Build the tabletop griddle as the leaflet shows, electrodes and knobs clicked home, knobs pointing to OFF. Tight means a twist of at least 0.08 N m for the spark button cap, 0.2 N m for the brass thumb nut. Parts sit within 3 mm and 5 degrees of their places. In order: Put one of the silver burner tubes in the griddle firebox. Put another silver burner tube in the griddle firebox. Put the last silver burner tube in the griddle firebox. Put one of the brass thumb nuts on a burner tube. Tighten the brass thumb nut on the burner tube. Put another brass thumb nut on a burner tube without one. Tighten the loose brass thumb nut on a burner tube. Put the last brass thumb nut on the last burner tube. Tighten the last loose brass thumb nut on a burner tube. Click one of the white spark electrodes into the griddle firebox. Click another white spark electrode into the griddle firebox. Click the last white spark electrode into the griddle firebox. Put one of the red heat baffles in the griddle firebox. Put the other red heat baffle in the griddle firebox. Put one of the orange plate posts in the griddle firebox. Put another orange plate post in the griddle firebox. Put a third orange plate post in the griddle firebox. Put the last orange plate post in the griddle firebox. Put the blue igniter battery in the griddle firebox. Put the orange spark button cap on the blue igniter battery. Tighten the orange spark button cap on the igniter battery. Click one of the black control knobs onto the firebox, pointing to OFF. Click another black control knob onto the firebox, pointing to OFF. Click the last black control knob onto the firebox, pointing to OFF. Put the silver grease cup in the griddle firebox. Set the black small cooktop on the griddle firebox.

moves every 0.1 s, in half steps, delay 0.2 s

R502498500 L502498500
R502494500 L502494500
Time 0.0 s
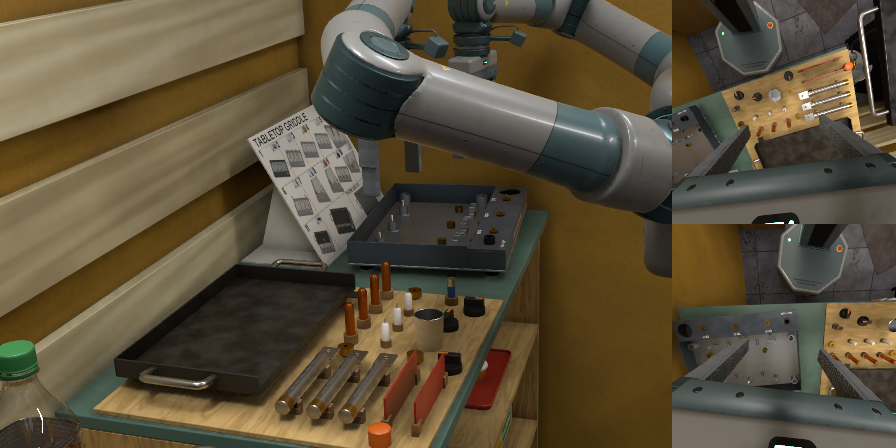C518 R556606680500600500451500413128e616551738 L514595590500600500451500413128e506543507

R502482500e498486500 L502482500e498486502
R502466500e498470500 L502466500e498470502
R504448500e498454500 L504448500e498452502
R504434498e498444498 L504434498e500442504
R504434500e498444498 L504434498e500442504
R502438500e498446498 L502438500e498446504
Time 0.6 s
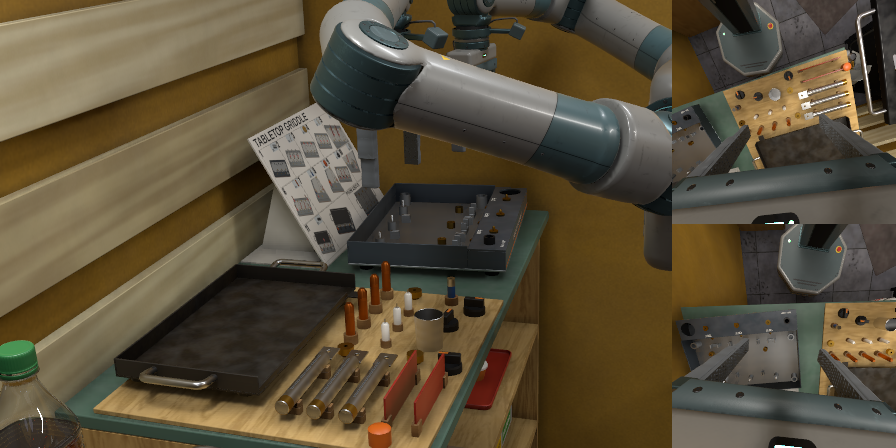C518 R556601680500600500451500413128e616544738 L514590590500600500451500413128e506536507

R502444500e498448500 L502444500e498448504
R502444500e498448500 L502444500e498448504
R502446500e498448500 L502444500e498448504
R504446498e498450500 L504446500e498448504
R504448498e496450500 L504446500e498450504
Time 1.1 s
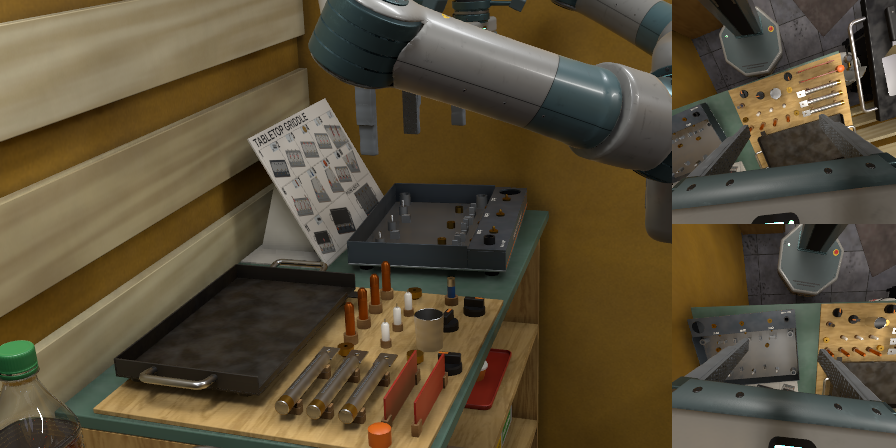C518 R556590680500600500451500413128e616535738 L514579590500600500451500413128e506528507

R502448500e496452500 L504450500e496450502
R502456500e496454502 L502456500e496452502
Re498468502 L502472500
hold
hold
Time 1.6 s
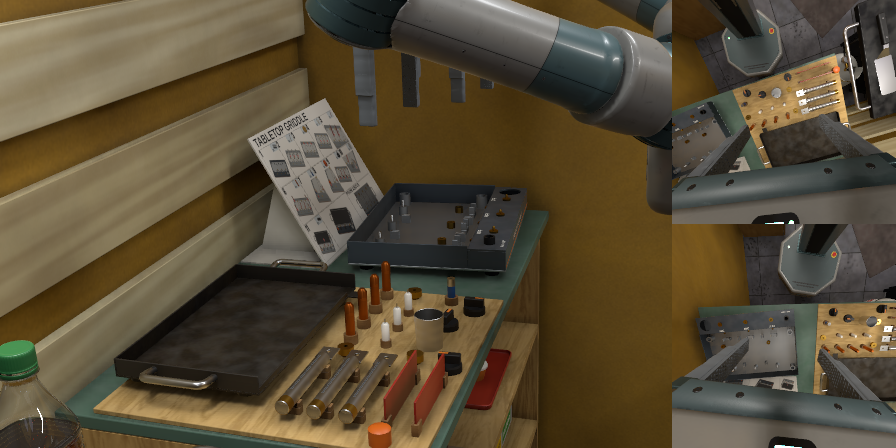C518 R556579680500600500451500413128e616523738 L514568590500600500451500413128e506515507

R502496500
hold
hold
hold
B500500502
B499502511
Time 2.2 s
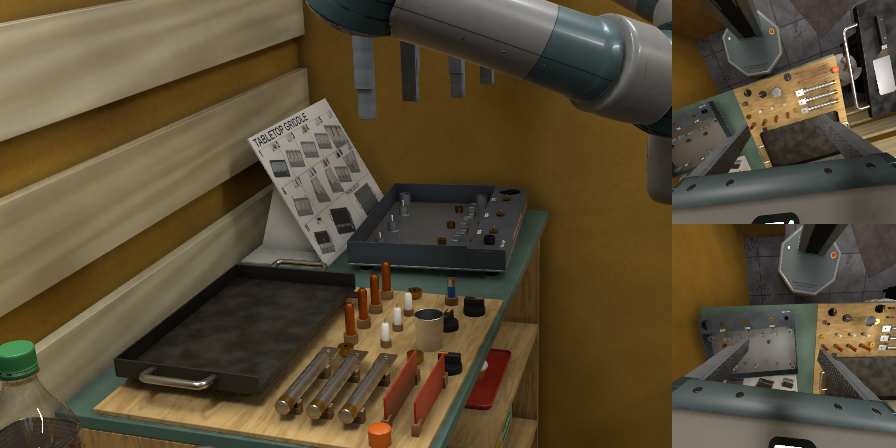C518 R556578680500600500451500413128e616522738 L514567590500600500451500413128e506515507

B498506524
B496509538
B495512551
B493514562
B493516569
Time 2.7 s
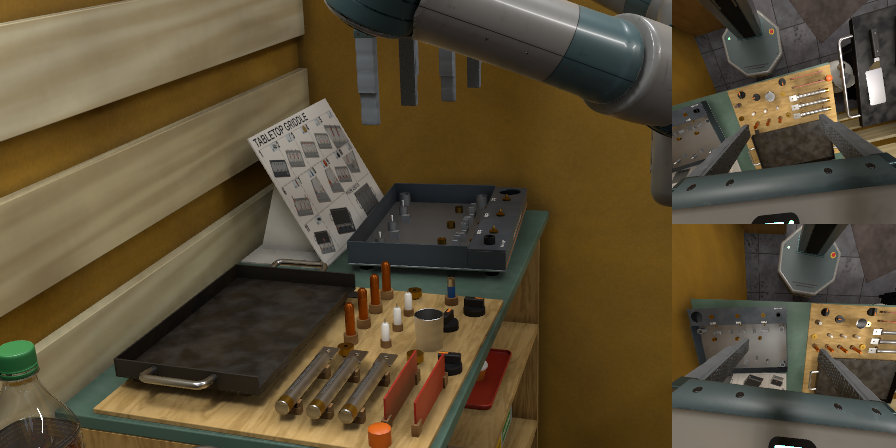C518 R546578667500600499460500408128e600522731 L514567573500600500460500408128e514515489

B492517574
B492517576
B492516574
B493515570
B494514563
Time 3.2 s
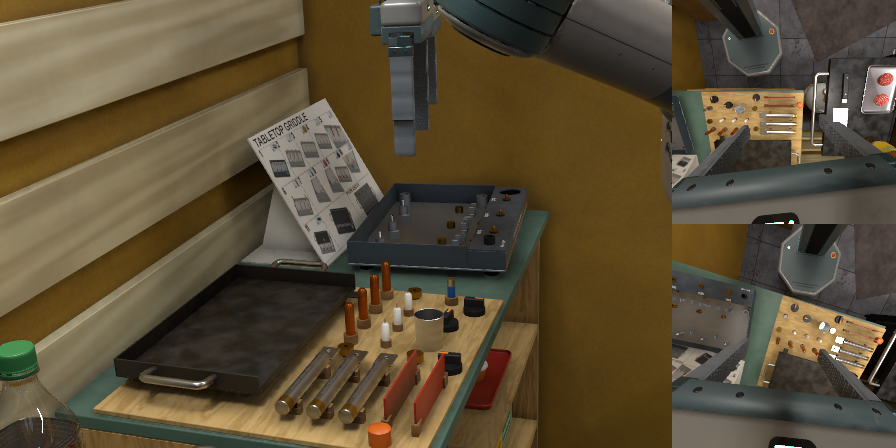C518 R527578627500600500486500401128e562522704 L521567528500600500486500401128e544515448

B495512553
B496510540
B497506526
B499503512
hold
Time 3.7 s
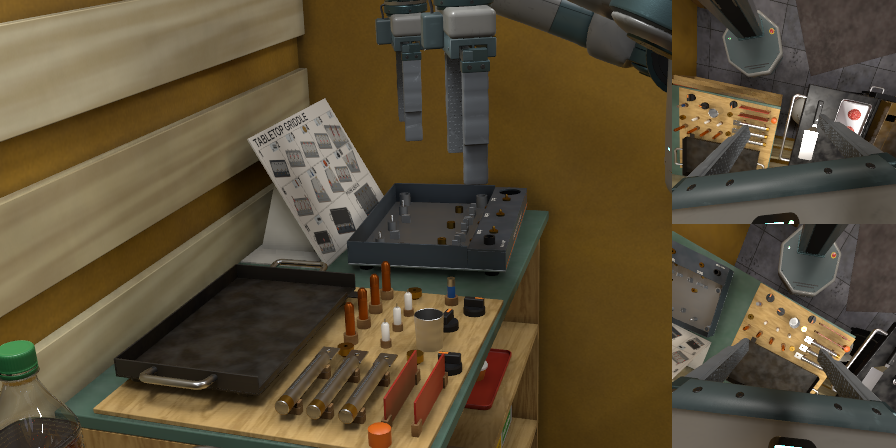C518 R521578600500600500503500400128e542522682 L533567501500600501503501400128e569515427

hold
hold
L504498498
hold
hold
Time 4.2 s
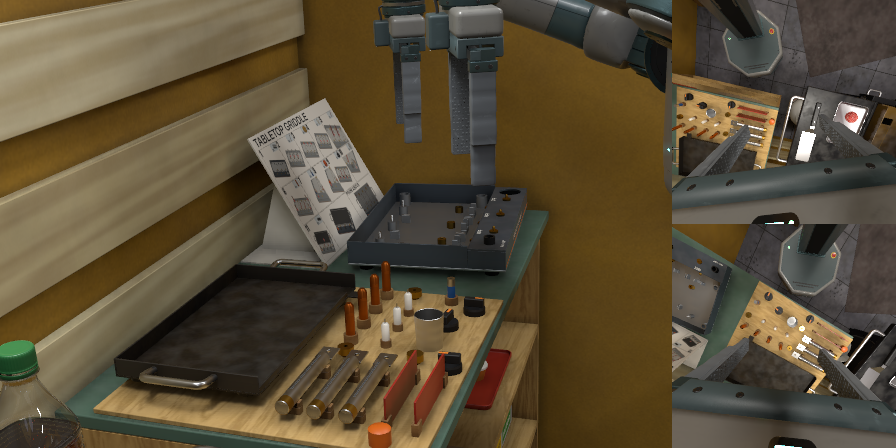C518 R521578600500600500504500400128e542522681 L533567501500600500504500400128e570515426

hold
hold
R500508494500500500460 L498502498500500500460
R495520482500498500460 L495506492500500500460
R487544461500490500460 L491512483500500500460
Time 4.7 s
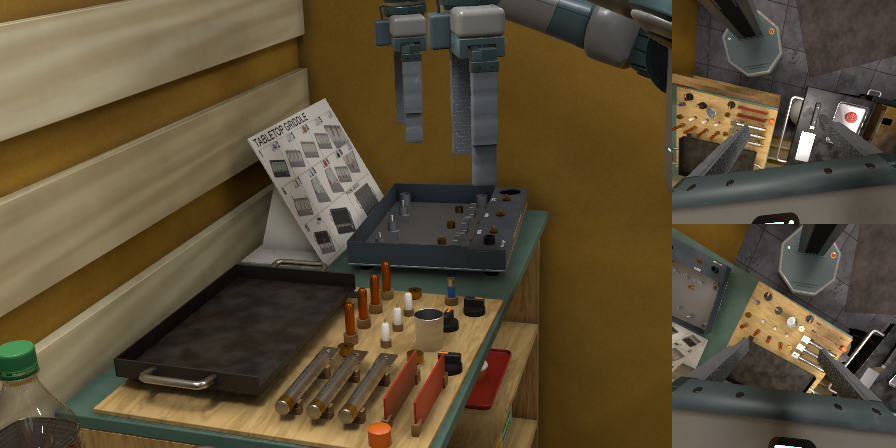C518 R521578600500600500504500400127e542522681 L533567501500600500504500400128e570515426

R477568442500480500460 L486516475500500500460
R469596418500458500460 L479522468500500500460
R462616403500438502477e437572411 L473526462500500500460
R457628393500420502500e438576401 L466532455500500500472
R457632389498410502500 L462538447
